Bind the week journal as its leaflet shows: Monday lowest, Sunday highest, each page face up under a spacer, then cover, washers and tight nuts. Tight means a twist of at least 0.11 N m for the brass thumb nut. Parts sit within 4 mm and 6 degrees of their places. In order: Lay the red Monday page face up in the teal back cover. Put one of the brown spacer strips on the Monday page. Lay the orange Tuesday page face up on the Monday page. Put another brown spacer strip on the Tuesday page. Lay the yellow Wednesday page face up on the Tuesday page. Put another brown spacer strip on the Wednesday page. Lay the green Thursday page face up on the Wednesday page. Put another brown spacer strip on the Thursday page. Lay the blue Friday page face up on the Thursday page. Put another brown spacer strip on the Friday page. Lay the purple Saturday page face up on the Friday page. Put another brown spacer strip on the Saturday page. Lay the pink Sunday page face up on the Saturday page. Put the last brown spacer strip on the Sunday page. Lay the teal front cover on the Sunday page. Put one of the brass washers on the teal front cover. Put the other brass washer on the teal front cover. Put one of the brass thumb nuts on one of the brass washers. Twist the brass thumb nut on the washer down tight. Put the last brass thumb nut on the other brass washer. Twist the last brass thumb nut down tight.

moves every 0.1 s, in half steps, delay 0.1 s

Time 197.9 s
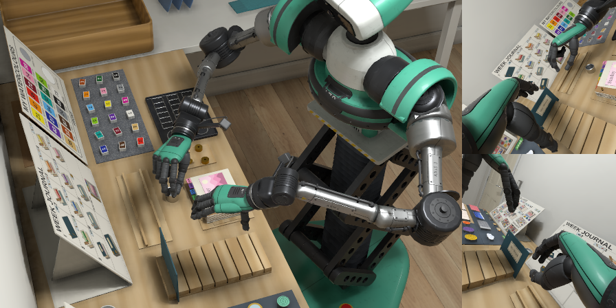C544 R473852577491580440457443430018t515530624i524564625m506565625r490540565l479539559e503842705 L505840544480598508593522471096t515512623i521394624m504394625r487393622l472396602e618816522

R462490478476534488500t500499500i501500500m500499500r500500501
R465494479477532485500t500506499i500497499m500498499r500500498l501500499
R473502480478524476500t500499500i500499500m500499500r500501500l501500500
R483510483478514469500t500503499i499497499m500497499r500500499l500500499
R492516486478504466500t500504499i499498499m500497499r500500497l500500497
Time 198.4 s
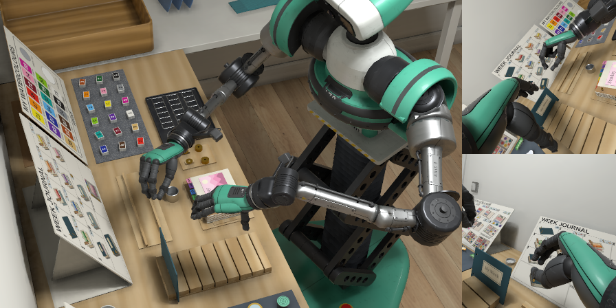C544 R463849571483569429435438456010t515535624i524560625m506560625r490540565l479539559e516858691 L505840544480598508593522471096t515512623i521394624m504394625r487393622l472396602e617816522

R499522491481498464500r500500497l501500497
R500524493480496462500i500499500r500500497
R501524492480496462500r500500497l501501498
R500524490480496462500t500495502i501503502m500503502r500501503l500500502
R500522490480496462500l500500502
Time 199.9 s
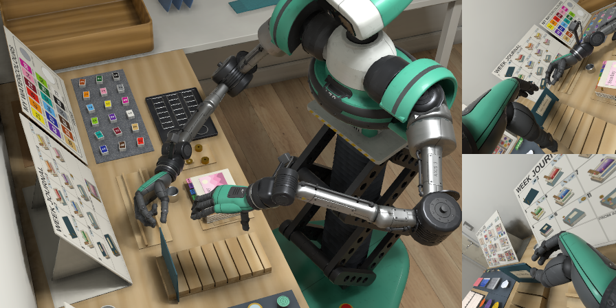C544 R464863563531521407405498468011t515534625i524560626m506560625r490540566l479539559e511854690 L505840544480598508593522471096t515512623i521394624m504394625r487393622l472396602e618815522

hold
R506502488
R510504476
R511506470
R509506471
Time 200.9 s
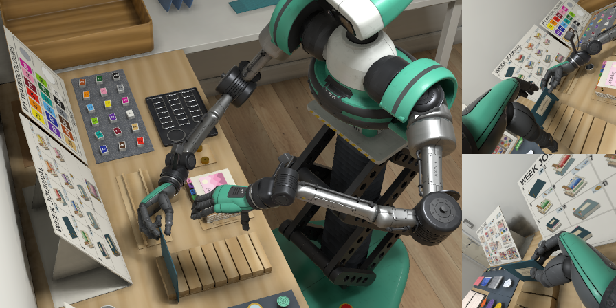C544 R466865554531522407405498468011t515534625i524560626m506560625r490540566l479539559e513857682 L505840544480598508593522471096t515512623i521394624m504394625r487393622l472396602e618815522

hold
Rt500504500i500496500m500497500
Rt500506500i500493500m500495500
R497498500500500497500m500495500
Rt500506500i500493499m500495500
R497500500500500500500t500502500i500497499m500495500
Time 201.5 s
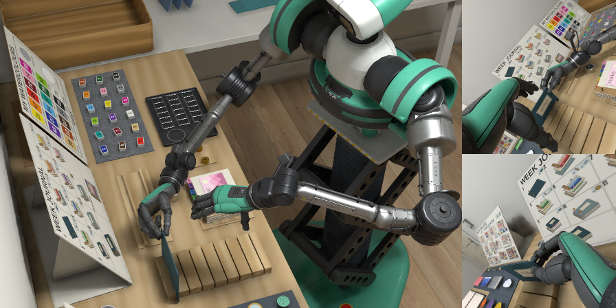C544 R466865554531521407405499468002t515538625i524555626m506556625r490540566l479539559e513857682 L505840544480598508593522471096t515512623i521394624m504394625r487393622l472396602e618815522

Rt500508497i499495498m500497498r500500499
R498496501t501516493i498492497m499495496r500500497l500500498
R495478511t502523490i497490496m499493495
R490458524503500500500t502521491r500500497l501500497
R486444545507500503500i497489495r500500497
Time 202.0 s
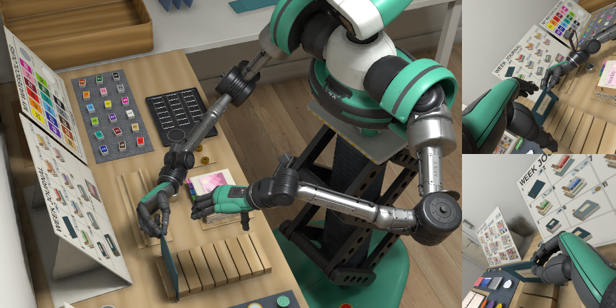C544 R465863555531522407405499468000t515540624i525553626m506554624r490540564l479539558e513856682 L505840544480598509593522471096t515512623i521394624m504394625r487393622l472396602e618816522

R479438562511500505500l501501498
R473442579511500505500r500500497l500500498
R472454587510500503500
R470470591507498503500t503520492m500492496r500500497l500500498
R469482594504498499500e478444592
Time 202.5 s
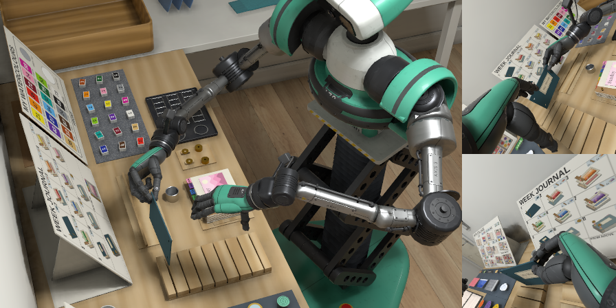C544 R460849573529531409405498469000t515541624i525552625m506554625r491540560l479540555e510852696 L505840544479597509593522471096t515512623i521394624m504394625r487393622l472396602e618816522

R474490598504500495500i496490496r500501498l500501498
R485494595505502486500
R507498574509504471500
R526504553514506458500r499501499l500501499
R535508539516508451500
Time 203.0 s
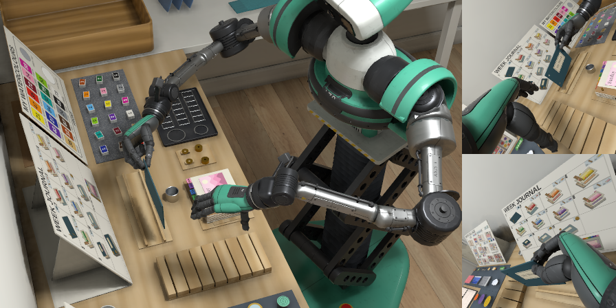C544 R456847596531533411405510470000t515541624i523553626m507554625r491541558l479540552e508838718 L505839544479598509593522471096t515512623i521394624m504394625r487393622l472396602e618816522

R536508536516508451500
R539510536516508451500r500501499l500501499e498458531
R539512536516508451500
R539516533516506451500
R540522528515506449500
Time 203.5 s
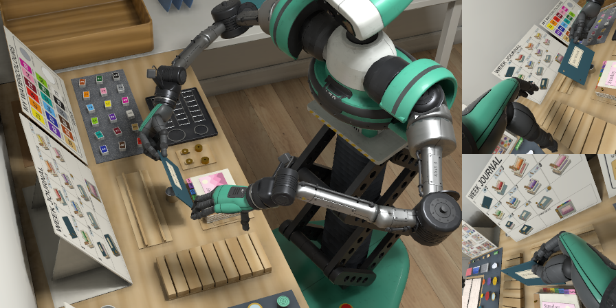C544 R465849606538531413416550481000t515541624i523553626m507554625r490542556l478542551e509828728 L505840544480598509593522471096t515512623i521394624m504394625r487393622l472396602e618816522

R539528523515508449500
R541534522516508451500
R542536521516508451500
R541536520516508451500
R536538516516506454500
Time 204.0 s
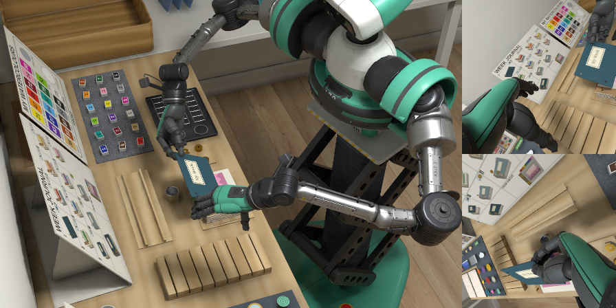C544 R477857613544524414450586498000t515541624i523553626m507554625r490542556l478542551e509824731 L505840544480598509593522471096t515512623i521394624m504394625r487393622l472396602e618816522

R532538514514506458500
R526540508513506463500
R519540506511504467500
R514534505508502474500
R511528505508502480500
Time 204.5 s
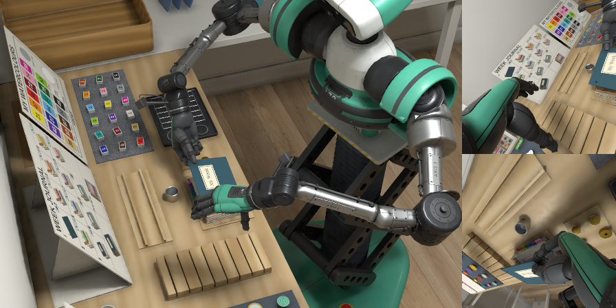C544 R485867616547518414485598512000t515541624i523553626m507554625r490542556l478542551e510828728 L505840544480598508593522471096t515512623i521394624m504394625r487393622l472396602e618816522

R506516501
R503504500500500497500
hold
hold
R499506498502500496500
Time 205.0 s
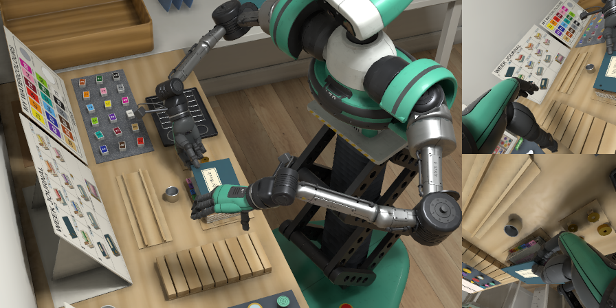C544 R486871617548516414495599515000t515541624i523553626m507554625r490542556l478542551e510830727 L505840544480598508593522471096t515512623i521394624m504394625r487393622l472396602e618816522

R499510498505498494500
R499512498505498494500
R500512500
R500508500
hold
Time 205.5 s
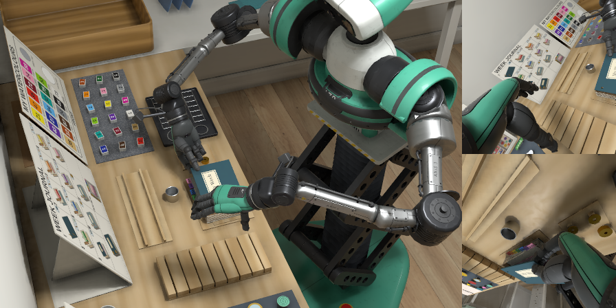C544 R486874617549517415498598518000t515541624i523553626m507554625r490542556l478542551e509832725 L505840544480598508593522471096t515512623i521394624m504394625r487393622l472396602e618816522

hold
hold
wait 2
R502498499503500500500
R502496499504502502500
R500496500506500501500
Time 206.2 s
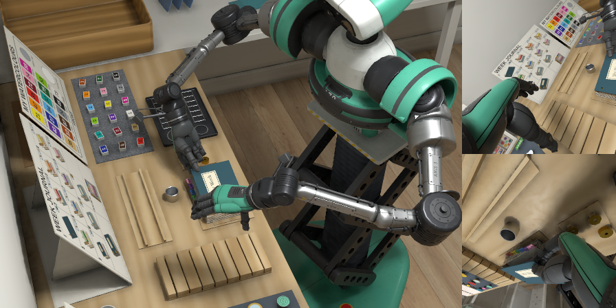C544 R486874617549518415498598519000t515541624i523553626m507554625r490542556l478542551e509832725 L505840544480598508593522471096t515512623i521394624m504394625r487393622l472396602e618816522

R500498500506500501500
hold
R500498500501500502500
Rt504520492r500501500
hold
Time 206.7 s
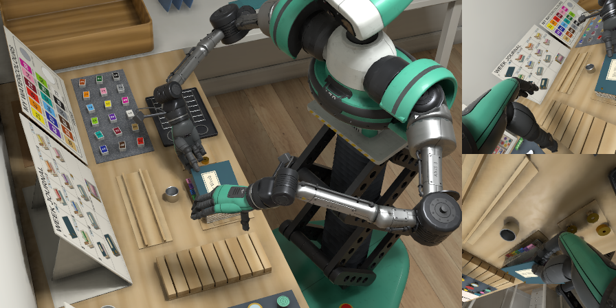C544 R486874616548521415497597523000t515541624i523553626m507554625r490542556l478542551e508832724 L505840544480598508593522471096t515512623i521394624m504394625r487393622l472396602e618816522

Rt503515494i499492497m499494497
R502498499503500500500t501505498i500497499m500498499
Rt500499500i500501500m500501500r500499500
R500498500504500502500t500499500m500501500
R501498502507500503500t500499500i500502500m500502500
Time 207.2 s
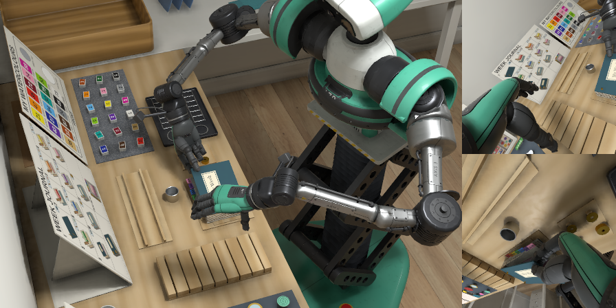C544 R486874616548523415496597524001t515539624i524554626m507555625r490542556l478542551e508832724 L505840544480598508593522471096t515512623i521394624m504394625r487393622l472396602e618816522

R498494504510500503500t500498500i500502500m500502500
R497492507512500503500t500495500i499507500m500506500r500500501l500499501
R499496508515500504500t500495500i499506500r500499502
R499502506515500504500r500499506l500499504
R500506503516498505500r500499505l501497505
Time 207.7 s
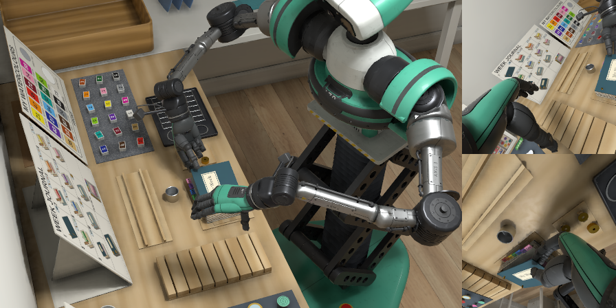C544 R485873618547534418493594535012t515534624i523561626m507562625r490541558l478541552e506830723 L505840544480598508593522471096t515512623i521394624m504394625r487393622l472396602e618816522

R500508503516498505500t500499500i501500500l501498506
R498508504519500506500m499500500r500500502
R499506506520500508500r500500502l500500503
R499502508523500508500m500499500
R494494509523500508500r500500502
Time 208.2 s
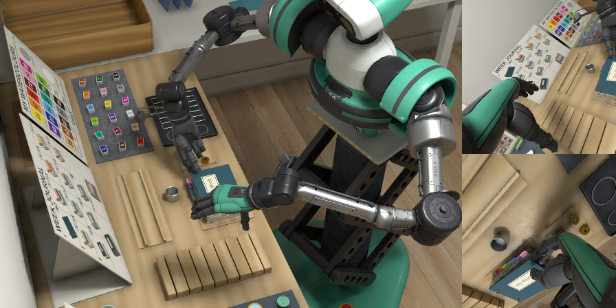C544 R485876620545550426488586550013t515533624i524561626m506562625r490541563l479539559e503830720 L505840544480598508593522471096t515512623i521394624m504394625r487393622l472396602e618816522

R481472508525500507500m500499500r500500502
R471452508526500508500
R467450506522500506500
R474460504516498505500
R484476502510498503500
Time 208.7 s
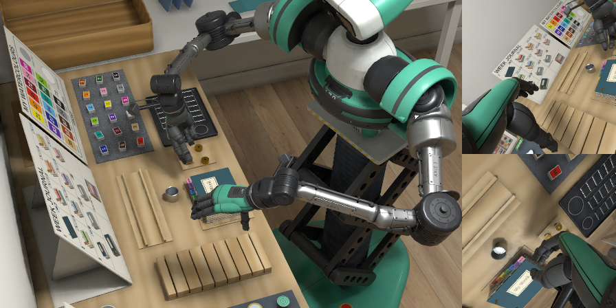C544 R479868622541567438483572567013t515533624i524561626m506561625r490541565l478539559e498829712 L505840544480598508593522471096t515512623i521394624m504394625r487393622l472396602e617816522

hold
hold
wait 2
Rt500495501i500506501m500497498
Rt499482503i498521503m499486486
Rt500467501i496534501m499482468
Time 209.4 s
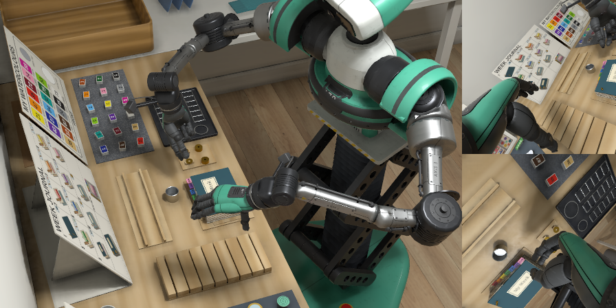C544 R477866623540569440482570569014t515532624i524562626m506561625r490541566l478539559e496829710 L505840544480598508593522471096t515512623i521394624m504394625r487393622l472396602e618816522

Rt501463498i493536497m500488459
Rt501471496i493525495m501497467
Ri495512496m501501482
Rm500500492
hold
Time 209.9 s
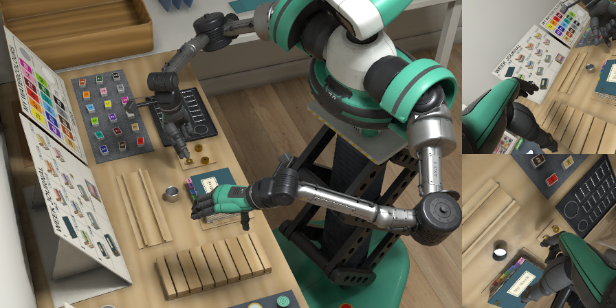C544 R477866623540569440482570569069t515489624i516604624m506544578r490541566l478539559e496829710 L505840544480598508593522471096t515512623i521394624m504394625r487393622l472396602e618816522

Rt500502501i500498501
R498498501499488506500t500508501i500492501
R497496500497474512500t500511501i500488500
R494496499494460519500t500513501i500488497
R492496499494452522500i500490491
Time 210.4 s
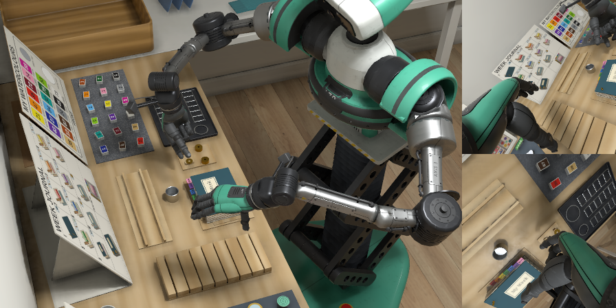C544 R477866623543571444472570566060t515494624i515595626m506544574r490541566l478539559e496828710 L505840544480598508593522471096t515512623i521394624m504394625r487393622l472396602e618816522

R492494499493448525500t500505499i500489483
R492494499493446525500t500501497i501489485
R492494499493446525500t500505493i501490491
R493494497493446525500t500510486i501489498
R494494499493446525500t500511484i500495500
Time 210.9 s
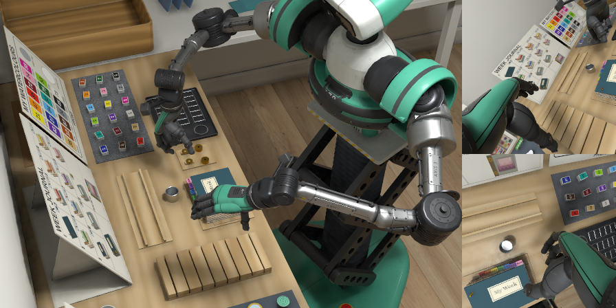C544 R475865623550578462432562538039t516505623i516576608m506544574r490541566l478539559e495826712 L505840544480598508593522471096t515512623i521394624m504394625r487393622l472396602e618816522

R494496502492446526500t501510488i501495500
R497498502492446526500t501509494
R498500504493446525500t501510498
R500504507493446525500t500500499i500497499
R503508510492446526500t500501499i501494498m501500498r500500498l501500499
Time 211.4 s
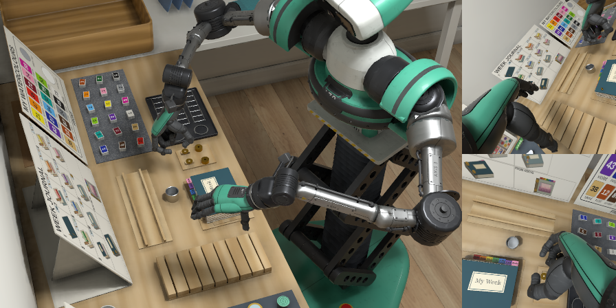C544 R474864624545588482411544493019t517522607i517568608m506544574r490541566l478539559e497822717 L505840544480598508593522471096t515512623i521394624m504394625r487393622l472396602e618816522

R506512515492446526500i499500500m501500500r500500501l501500500
R506516518493446525500t500502500
R507518520493448525500t500503500i499503501m500500501l500500501
R510520520493446525500i500497499m500500499r500500499l500500499
R511520522493446525500i500500501m499500500r499500500l500500501
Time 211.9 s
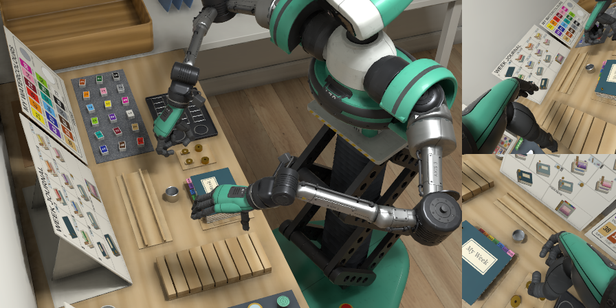C544 R474868628528596495419521446017t516524606i517567608m507543574r490541566l479539559e501813727 L505840544480598509593522471096t515512623i521394624m504394625r487393622l472396602e618816522

R511520522492446523500t500502500i500498500l500501500
R509520523492446523500t501501500i500502500m500500501l500500501
R509520523493446525500
R511526522492450523500
R514532519492456520500
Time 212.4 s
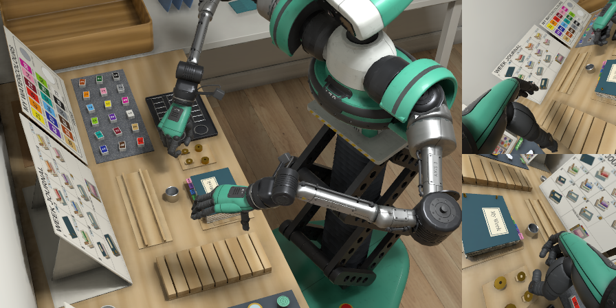C544 R476874634507600499453502412014t517526606i517567607m506543574r490541566l479539560e505799734 L505840544480598509593522471096t515512623i521394624m504394625r487393622l472396602e618816522

R515536514497474512500
R514536509
R510524503500498500500
hold
hold
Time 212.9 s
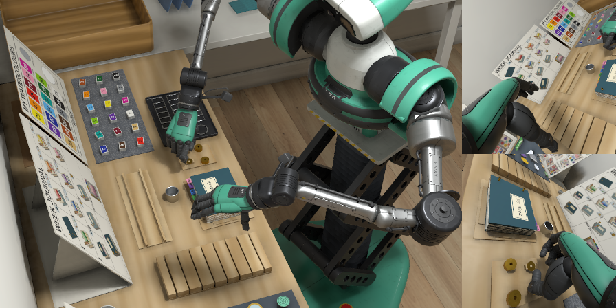C544 R479883637498600496473496404014t517526606i517568607m506543574r490541566l479539560e506797735 L505840544480598508593522471096t515512623i521394624m504394625r487393622l472396602e618816522

hold
hold
R500514500
R499528498
R499530498
R500522500
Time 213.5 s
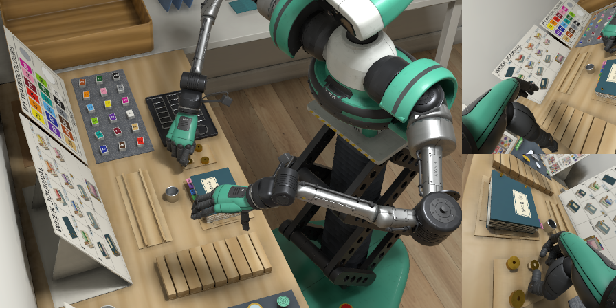C544 R479887637498600496473496404014t517526606i517568607m506543574r490541566l479539560e506800734 L505840544480598508593522471096t515512623i521394624m504394625r487393622l472396602e618816522

hold
hold
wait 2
R500500500t500502500i500498500
Rt500508500i501492500
Rt500504500i500499500
